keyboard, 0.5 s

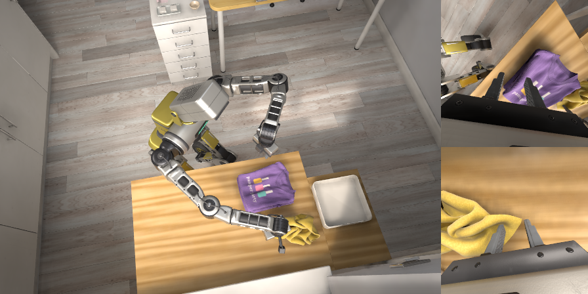R 186 1432 194, 0 100 0, -94 0 -35, 41. L 145 1294 541, -1 100 0, 65 0 -76, 43. Base. Camera 1459, -4 91 40, 100 4 0

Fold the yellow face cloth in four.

R> d1 f5
